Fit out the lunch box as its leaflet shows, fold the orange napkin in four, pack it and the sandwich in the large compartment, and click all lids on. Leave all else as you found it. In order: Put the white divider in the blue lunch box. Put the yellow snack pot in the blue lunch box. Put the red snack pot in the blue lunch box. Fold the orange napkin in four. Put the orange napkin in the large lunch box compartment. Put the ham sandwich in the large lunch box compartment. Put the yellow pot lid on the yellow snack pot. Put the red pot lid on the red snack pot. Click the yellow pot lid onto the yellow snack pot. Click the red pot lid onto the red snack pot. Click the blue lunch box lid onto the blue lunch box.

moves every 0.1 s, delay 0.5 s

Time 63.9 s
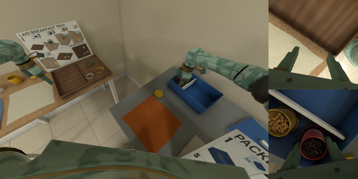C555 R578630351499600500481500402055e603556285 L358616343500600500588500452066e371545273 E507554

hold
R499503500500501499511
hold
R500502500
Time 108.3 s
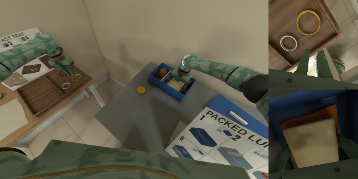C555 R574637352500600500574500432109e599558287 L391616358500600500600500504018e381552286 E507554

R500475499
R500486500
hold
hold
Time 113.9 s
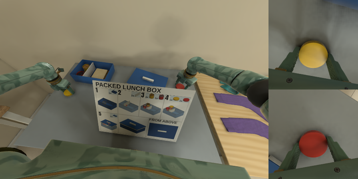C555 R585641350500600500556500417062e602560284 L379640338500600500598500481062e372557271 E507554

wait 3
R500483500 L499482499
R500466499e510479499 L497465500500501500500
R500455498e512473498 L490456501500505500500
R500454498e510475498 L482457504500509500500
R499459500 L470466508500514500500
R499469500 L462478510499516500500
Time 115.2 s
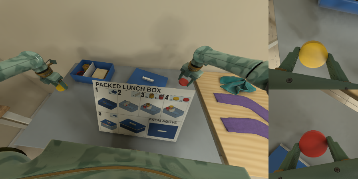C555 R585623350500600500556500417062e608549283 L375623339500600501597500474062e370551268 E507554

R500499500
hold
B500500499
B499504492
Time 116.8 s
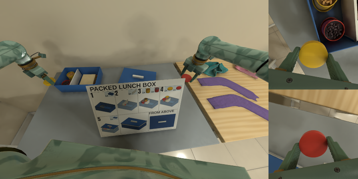C555 R585615350500600500556500417062e609545283 L359617343500600499588500453062e372551273 E507554

B499505489
hold
hold
hold
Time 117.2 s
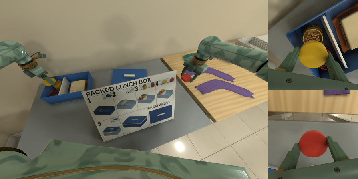C555 R585615350500600500556500417062e609545283 L359617343500600500588500453062e372551273 E507554

hold
hold
hold
L495504494500499500500
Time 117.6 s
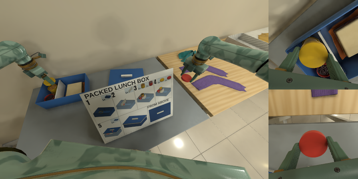C555 R585615350500600500556500417062e609545283 L359617343500600500588500453062e372551272 E507554

L490510489500498500500
L493516492
L497519497
L500516499
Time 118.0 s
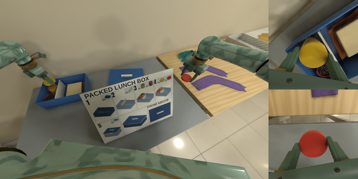C555 R585615350500600500556500417062e609545283 L359617343500600500588500453062e372551272 E507554

L501512499
L500510499
L500510500
L500513500
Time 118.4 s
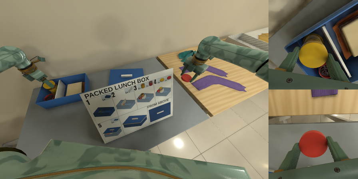C555 R585615350500600500556500417062e609545283 L356623340500600500589500454062e371552271 E507554

L500517499
L500515499
hold
hold
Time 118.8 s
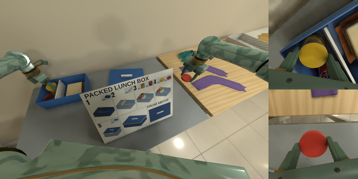C555 R585615350500600500556500417062e608545283 L356627340500600501589501454062e371554272 E507554

hold
L500497499
L500491499
L500492500
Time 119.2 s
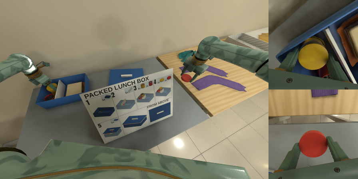C555 R585615350500600500556500417062e608545283 L356631340500600500589500454062e372555272 E507554

hold
hold
L500499500
L500500499
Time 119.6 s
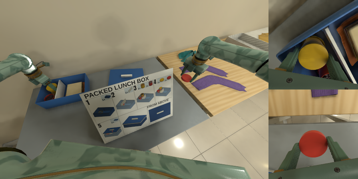C555 R585615350500600500556500417062e609545283 L356630340500600500589500454062e372555272 E507554

L500505499
L500509499500500500510
L500508499499500500508
hold
L500501500500500500500
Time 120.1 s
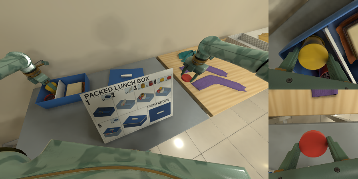C555 R585615350500600500556500417062e609545283 L356628340500600500589500454062e372554272 E507554

hold
hold
hold
L500491500
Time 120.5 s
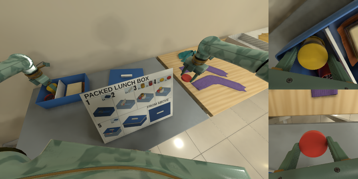C555 R585615350500600500556500417062e609545283 L356631340500600500589500454070e373555272 E507554

L500483499
L500482499
L500486499
L500493499
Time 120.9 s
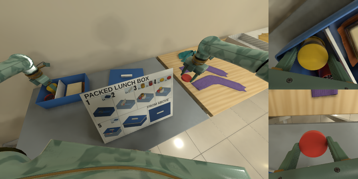C555 R585615350500600500556500417062e609545283 L356631340500600500589500454070e373556272 E507554

L500498500
hold
L500499500500500500460
L500499499500500500460
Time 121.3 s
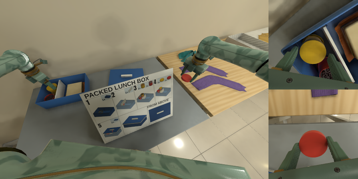C555 R585615350500600500556500417062e609545283 L356625340500600500589500454070e371553271 E507554

L500500499500500500470
hold
hold
hold
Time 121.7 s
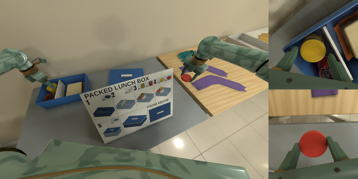C555 R585615350500600500556500417062e609545283 L356624340500600500589500454069e371553271 E507554

L501504500
L501509500
L500510500
L499510499
hold
